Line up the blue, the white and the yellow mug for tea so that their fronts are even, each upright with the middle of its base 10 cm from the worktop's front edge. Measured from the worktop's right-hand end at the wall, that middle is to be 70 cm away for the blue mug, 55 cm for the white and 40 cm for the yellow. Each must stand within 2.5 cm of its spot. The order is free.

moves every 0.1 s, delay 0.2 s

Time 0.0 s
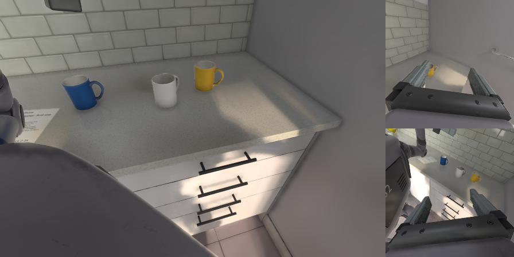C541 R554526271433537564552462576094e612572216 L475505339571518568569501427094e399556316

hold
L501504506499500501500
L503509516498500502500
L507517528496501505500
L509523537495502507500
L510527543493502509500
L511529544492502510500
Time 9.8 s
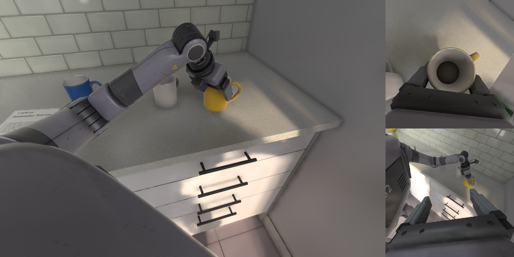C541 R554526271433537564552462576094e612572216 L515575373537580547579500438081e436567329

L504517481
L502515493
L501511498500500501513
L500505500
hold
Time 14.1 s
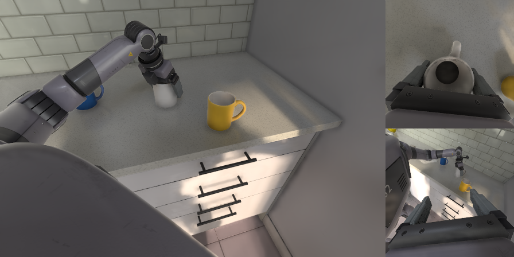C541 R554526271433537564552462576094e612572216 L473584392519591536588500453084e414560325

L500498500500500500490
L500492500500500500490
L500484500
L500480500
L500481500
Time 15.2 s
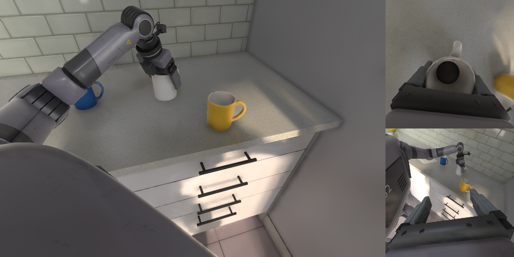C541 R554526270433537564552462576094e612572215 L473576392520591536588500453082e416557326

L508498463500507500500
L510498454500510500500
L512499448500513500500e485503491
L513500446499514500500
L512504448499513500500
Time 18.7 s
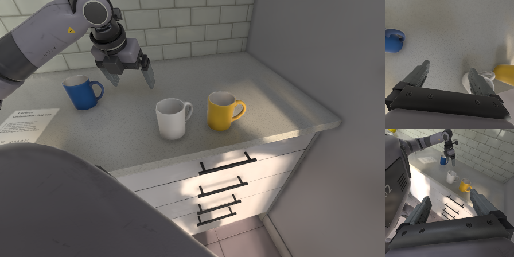C541 R554526270433537564552462576094e612572215 L452562366502591540600500497094e394545314

L475501510499480500500
L476501510500480500500
L476501510500481500500
L475501509500481501500
L475501509500481501500
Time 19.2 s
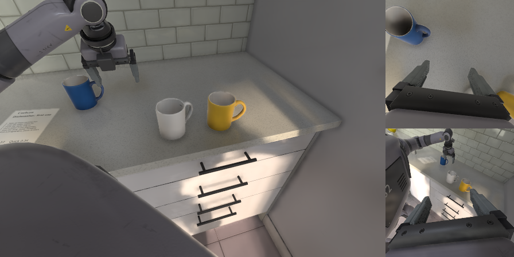C541 R554526270433537564552462576094e612572215 L440563370489592539596499528094e392544313

L476501510500480500500
L475501510500480500500
L474501510500481500500
L473501510500481500500
L472501511500480500500
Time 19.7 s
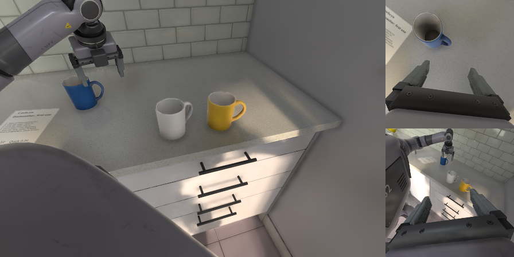C541 R554526270433537564552462576094e612572215 L425564375476592531578499563094e392543313

L472501511500481501500
L470501511500482501500
L470500511500483500500
L474501510500486500500
L481501508500490500500
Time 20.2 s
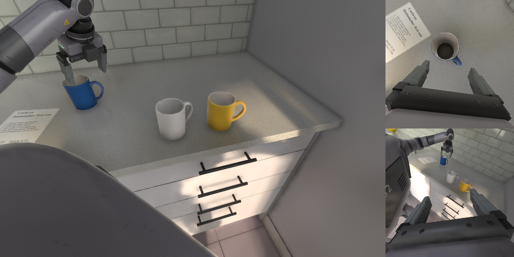C541 R554526270433537564552462576094e612572215 L411564380467592522555500584094e394544314

L490500505500495501500
hold
L500500500
hold
L499501499
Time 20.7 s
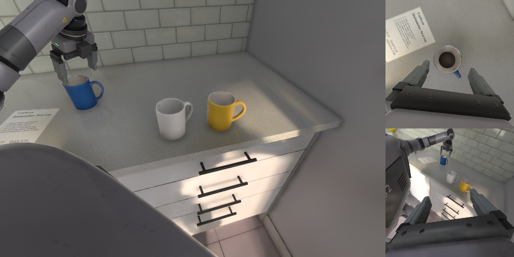C541 R554526271433537564552462576094e612572215 L404564383465592517544500590094e395545315

L495507498
L490515497
L487525500
L487532504
L487533506
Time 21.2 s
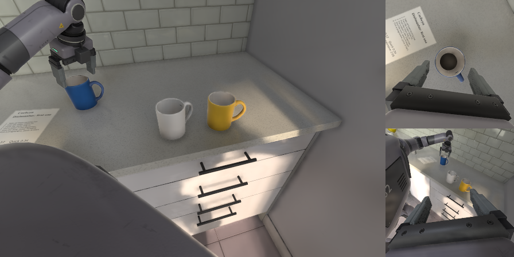C541 R554526270433537564552462576094e612572216 L402568382464592518544500590094e393544313

L488529506
L491522505
L494515503
L497507501
L499502500
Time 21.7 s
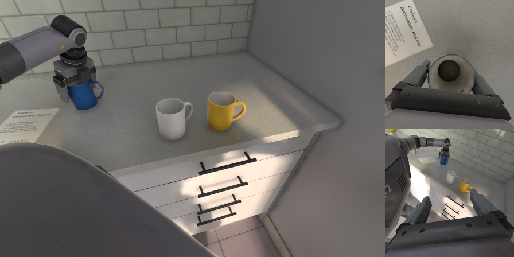C541 R554526270433537564552462576094e612572215 L396583385464592518544500590094e389542309

hold
L500500500500500500460
L500500500500500500460
L500500500500500500460
hold
L500500500500500500460
L500500500500500500490
L500499500500500500490
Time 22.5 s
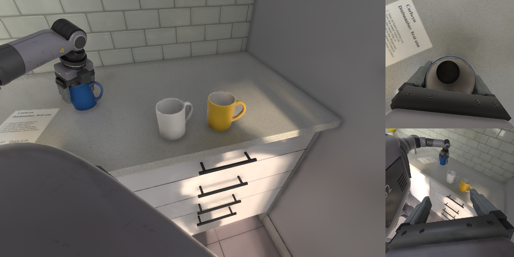C541 R554526270433537564552462576094e612572215 L396584385464592518544500590082e389542309

L500492500500500500490
L500484500
L500480501
L501482500
L501489500
hold
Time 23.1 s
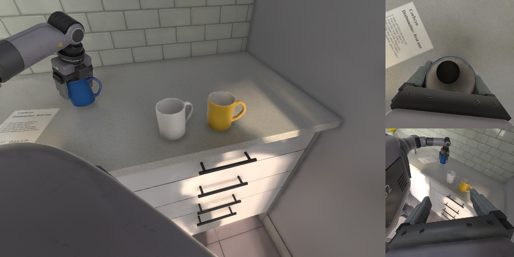C541 R554526271433537564552462576094e612572216 L395578385464592518544500590083e390542310

L500498500
hold
hold
hold
L509499492500502500500
L518499483500506499500
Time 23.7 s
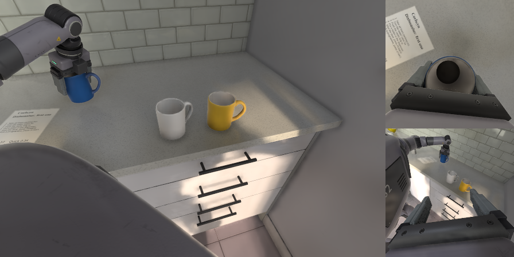C541 R554526270433537564552462576094e612572215 L396576385464592518544500590083e390543310

L529498473500511499500
L536498466500515500500
L539499463499517500500e488478482
L539499463499519499500e491482484
L539498464499520499500e493487487
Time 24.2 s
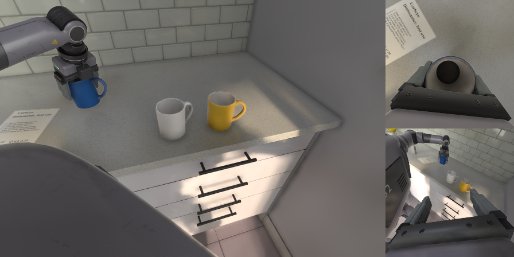C541 R554526271433537564552462576094e612572215 L407576376467592523557499582083e385534304

L539498464500520499500
L540499464500519499500
L541499463500519500500
L541503464500517500500
L538508466500513499500
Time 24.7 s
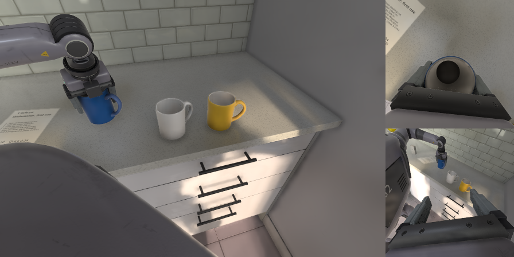C541 R554526271433537564552462576094e612572216 L430576355478592533583500556083e382527298

L527514475499507499500
L516517486
L507515494
L502510498500500500511
L500504500
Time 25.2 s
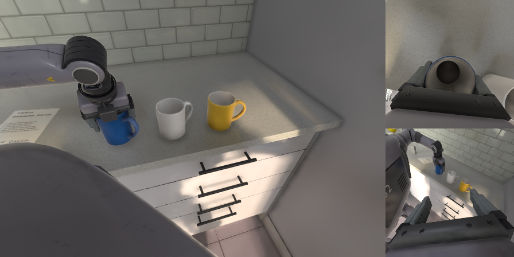C541 R554526270433537564552462576094e612572216 L444582343484592536591500542083e384533302

hold
hold
hold
hold
hold
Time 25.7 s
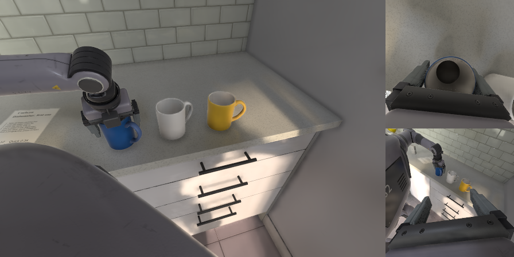C541 R554526270433537564552462576094e612572216 L444585343484592536591500542094e384533303

hold
Le501492499
hold
L500501500e499486498
Le500484498
Le501481498
L500500500e502482498
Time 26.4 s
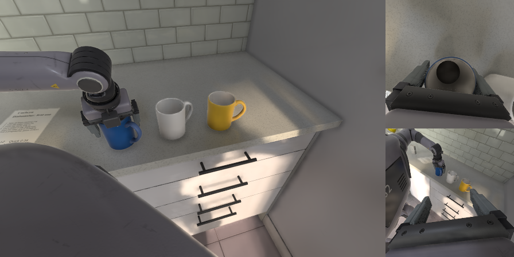C541 R554526271433537564552462576094e612572216 L444585343484592536591500542094e384530302

L499500499e504477497
L500494499e503478496
L500485500
L500474500
L500464498
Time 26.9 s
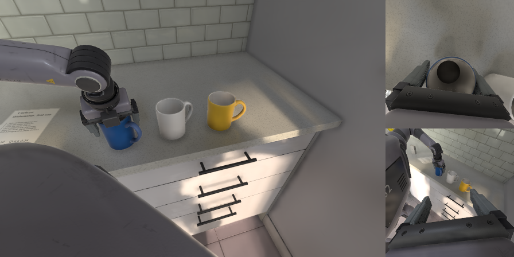C541 R554526271433537564552462576094e612572216 L444582342484592536591500542094e386518301

L502457494
L505455490
L506458486
L507463482
L507470483
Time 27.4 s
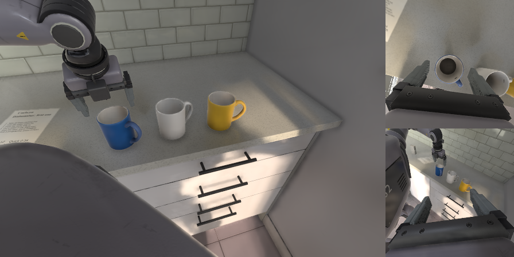C541 R554526271433537564552462576094e612572216 L446561338484592536591500542094e386510296

L506479486
L503489492
L501496497
hold
hold
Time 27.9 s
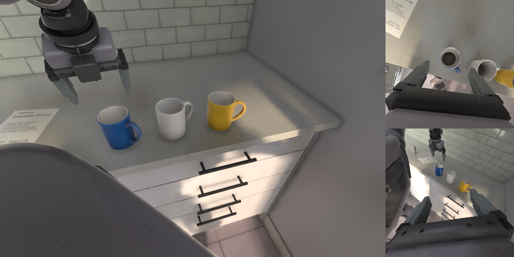C541 R554526271433537564552462576094e612572216 L449551332484592536591500541094e388504293

hold
hold
hold
hold
hold
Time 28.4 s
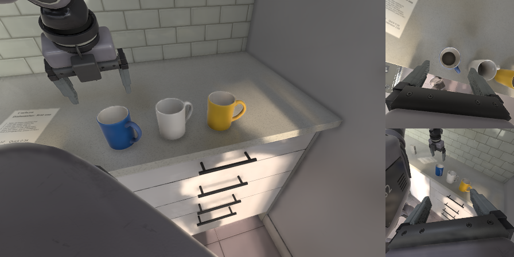C541 R554526270433537564552462576094e612572216 L449551332484592536591500541094e388504293

hold
hold
hold
hold
hold
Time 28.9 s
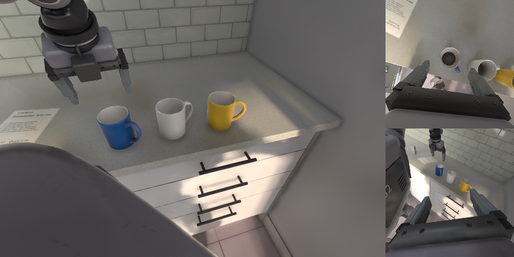C541 R554526270433537564552462576094e612572216 L449551332484592536591500541094e388504293

done
